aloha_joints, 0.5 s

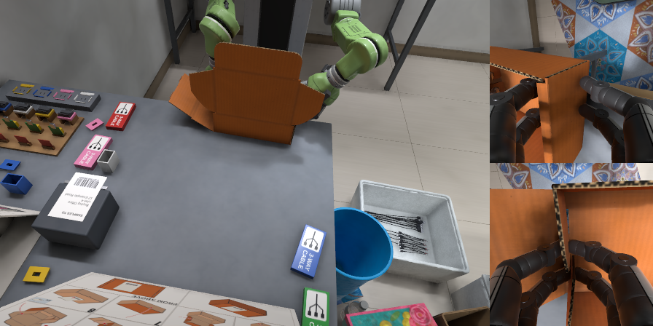R joints -11 -6 62 45 45 -127 -31, 516 -109 32, -1 0 -100, 5 100 0, 0, tips 18 -11 145, 18 3 143, -18 7 145, -18 -6 145. L joints 7 -7 45 64 164 134 39, 489 112 36, -3 -54 -84, 4 84 -54, 26, tips 19 16 147, 18 -26 147, -18 -25 147, -18 17 147. Torso joints 702. Base. Camera 1183 46 634, -61 -7 -79, -16 99 3
[0.120, -0.116, 0.787, 1.121, 2.862, 2.345, 0.682, 0.21, 0.019, 0.016, 0.147, 0.018, -0.026, 0.147, -0.018, -0.025, 0.147, -0.018, 0.017, 0.147, -0.199, -0.107, 1.084, 0.788, 0.790, -2.218, -0.535, 0.00, 0.018, -0.011, 0.145, 0.018, 0.003, 0.143, -0.018, 0.007, 0.145, -0.018, -0.006, 0.145, 0.702, 0.000, 0.000, 0.000]

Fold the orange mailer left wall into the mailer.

[0.118, -0.111, 0.785, 1.117, 2.863, 2.344, 0.685, 0.02, 0.018, 0.008, 0.143, 0.018, -0.012, 0.143, -0.018, -0.010, 0.143, -0.018, 0.004, 0.142, -0.196, -0.098, 1.060, 0.782, 0.781, -2.199, -0.549, 0.00, 0.018, -0.003, 0.142, 0.018, -0.008, 0.138, -0.018, -0.008, 0.139, -0.018, 0.008, 0.139, 0.702, 0.000, 0.000, 0.000]
